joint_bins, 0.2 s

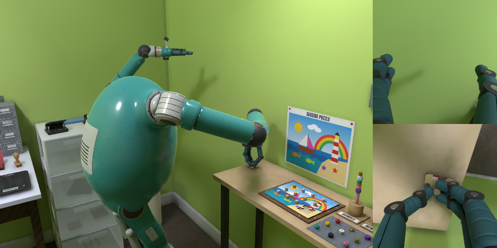R joints 72 39 -57 82 68 -91 -50, 525 -137 26, -1 0 -100, -21 98 0, 2, tips 0 -10 146, 12 9 147, -12 9 147. L joints 18 79 46 131 -108 58 -58, 451 348 533, 96 -27 -7, -27 -96 2, 126, tips 0 75 145, 12 -74 147, -12 -74 147. Torso joints 462. Base. Camera -451 -1201 650, 48 83 -28, 86 -50 -3

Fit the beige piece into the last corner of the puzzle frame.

129 129 129 130 129 126 129 0 128 128 128 128 128 128 128 128 128 128 128 128 128 128 128 128 255 128 128 128 128 128 128 128 128 128 128 128 128 128
